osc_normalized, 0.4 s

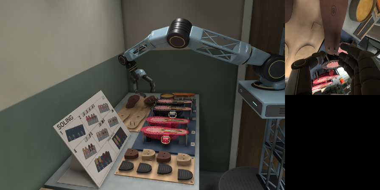R 728 -244 127, -49 9 -87, -83 -34 44, 42, tips 0 -33 176, 30 32 178, 0 31 178, -30 31 178. Camera 593 1146 604, 12 -94 -33, -99 -10 -6

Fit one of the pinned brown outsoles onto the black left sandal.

[0.006, 0.001, -0.003, 0.000, 0.000, 0.000, 0.45, 0.000, 0.000, 0.000, 0.000, 0.000, 0.000, 0.000, 0.000, 0.000, 0.000, 0.000, 0.000]
